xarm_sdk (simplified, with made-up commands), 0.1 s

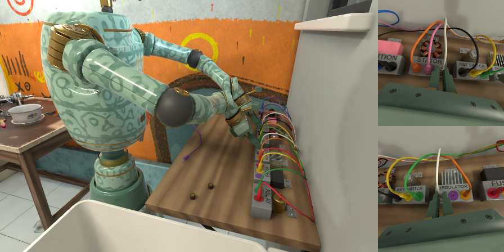R 598 -76 46, 67 -4 -74, -5 -100 0, 9. L 637 99 49, 64 -21 -74, -32 -95 0, 9. Base. Camera 415 -810 433, -9 91 -40, 100 10 0
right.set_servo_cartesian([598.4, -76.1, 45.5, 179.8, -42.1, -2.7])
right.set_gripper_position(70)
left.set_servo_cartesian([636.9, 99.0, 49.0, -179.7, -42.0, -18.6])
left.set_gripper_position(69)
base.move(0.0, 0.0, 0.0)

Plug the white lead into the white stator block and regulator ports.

right.set_servo_cartesian([599.0, -76.1, 44.0, 179.7, -41.6, -2.7])
right.set_gripper_position(4)
left.set_servo_cartesian([637.5, 99.0, 46.4, -179.9, -41.4, -18.5])
left.set_gripper_position(0)
base.move(0.1, 0.1, 0.0)
